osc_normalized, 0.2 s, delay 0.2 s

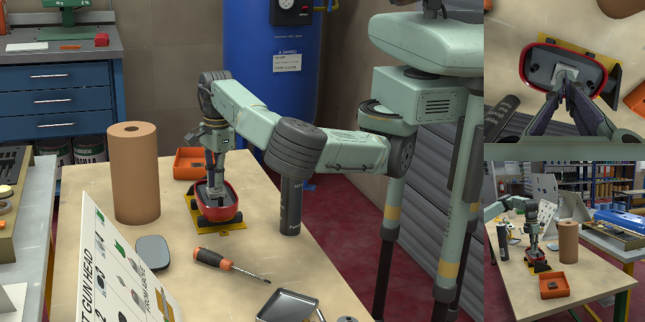R 592 -151 100, 0 0 -100, 35 -94 0, 2. Base. Camera 805 1086 690, -20 -90 -39, -98 21 1

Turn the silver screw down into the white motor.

[0.001, 0.010, 0.000, -0.002, 0.000, -0.538, 0.90, 0.000, 0.000, 0.000]
